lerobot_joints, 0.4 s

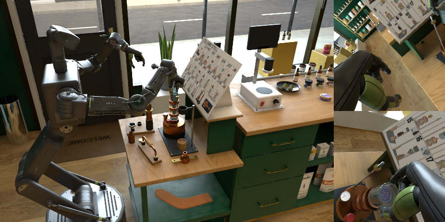R joints 79 5 -51 60 57 -80 1, 626 21 304, -2 -3 -100, 74 67 -4, 29, tips 15 16 124, 15 74 125, 6 45 63, -10 43 56, -22 41 51. L joints 53 59 -15 120 65 -95 27, 470 306 383, 18 -3 -98, -97 17 -18, 31, tips 15 -15 124, 15 -78 125, 6 -43 74, -10 -40 66, -21 -39 59. Torso joints 400. Base. Camera 159 -1460 1074, 24 83 -50, 96 -28 -1
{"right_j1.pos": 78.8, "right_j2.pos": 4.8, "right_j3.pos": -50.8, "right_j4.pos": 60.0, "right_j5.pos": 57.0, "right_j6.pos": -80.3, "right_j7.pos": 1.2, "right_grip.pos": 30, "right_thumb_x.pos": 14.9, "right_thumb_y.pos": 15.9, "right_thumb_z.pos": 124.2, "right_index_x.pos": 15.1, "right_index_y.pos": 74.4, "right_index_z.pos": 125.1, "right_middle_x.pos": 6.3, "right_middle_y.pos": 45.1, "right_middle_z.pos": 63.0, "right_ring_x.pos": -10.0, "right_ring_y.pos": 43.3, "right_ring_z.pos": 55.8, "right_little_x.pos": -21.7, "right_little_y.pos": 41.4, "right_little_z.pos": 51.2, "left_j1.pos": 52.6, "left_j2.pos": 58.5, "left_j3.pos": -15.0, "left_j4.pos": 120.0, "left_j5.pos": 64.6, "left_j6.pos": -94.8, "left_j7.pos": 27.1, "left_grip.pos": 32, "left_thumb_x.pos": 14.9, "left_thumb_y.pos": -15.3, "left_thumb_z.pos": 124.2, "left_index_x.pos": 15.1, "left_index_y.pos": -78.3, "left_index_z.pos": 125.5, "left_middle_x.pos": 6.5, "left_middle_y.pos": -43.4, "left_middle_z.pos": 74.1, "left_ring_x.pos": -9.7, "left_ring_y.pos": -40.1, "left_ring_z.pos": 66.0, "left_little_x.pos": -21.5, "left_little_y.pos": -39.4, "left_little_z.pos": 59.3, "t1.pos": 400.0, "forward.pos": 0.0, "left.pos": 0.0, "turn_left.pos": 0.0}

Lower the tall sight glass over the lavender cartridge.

{"right_j1.pos": 80.7, "right_j2.pos": 3.2, "right_j3.pos": -51.6, "right_j4.pos": 56.6, "right_j5.pos": 57.2, "right_j6.pos": -82.6, "right_j7.pos": 0.3, "right_grip.pos": 14, "right_thumb_x.pos": 16.2, "right_thumb_y.pos": 37.0, "right_thumb_z.pos": 120.2, "right_index_x.pos": 17.5, "right_index_y.pos": 53.8, "right_index_z.pos": 120.3, "right_middle_x.pos": 6.3, "right_middle_y.pos": 44.7, "right_middle_z.pos": 62.8, "right_ring_x.pos": -10.4, "right_ring_y.pos": 42.8, "right_ring_z.pos": 55.9, "right_little_x.pos": -21.0, "right_little_y.pos": 40.9, "right_little_z.pos": 51.6, "left_j1.pos": 52.6, "left_j2.pos": 58.5, "left_j3.pos": -15.1, "left_j4.pos": 120.0, "left_j5.pos": 64.6, "left_j6.pos": -94.9, "left_j7.pos": 27.1, "left_grip.pos": 32, "left_thumb_x.pos": 15.0, "left_thumb_y.pos": -15.4, "left_thumb_z.pos": 124.2, "left_index_x.pos": 15.4, "left_index_y.pos": -79.2, "left_index_z.pos": 125.5, "left_middle_x.pos": 6.5, "left_middle_y.pos": -43.7, "left_middle_z.pos": 73.4, "left_ring_x.pos": -9.8, "left_ring_y.pos": -40.0, "left_ring_z.pos": 66.0, "left_little_x.pos": -21.3, "left_little_y.pos": -39.3, "left_little_z.pos": 59.0, "t1.pos": 400.0, "forward.pos": 0.0, "left.pos": -0.1, "turn_left.pos": 0.0}
